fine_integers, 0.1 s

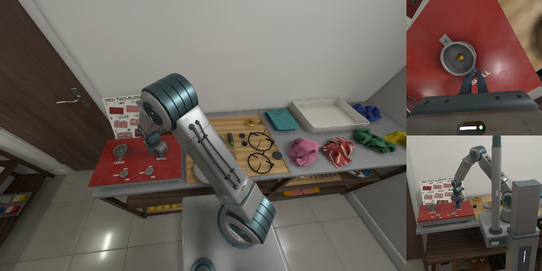R 420 354 91, 0 1 -100, -55 -83 -1, 12. Base. Camera -1 144 759, 63 -6 -78, -9 -100 0
42018,35361,9084,-30010,9031,40,1172,0,0,0

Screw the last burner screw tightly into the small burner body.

41962,34981,9068,-31316,1542,61,2272,1,0,-4
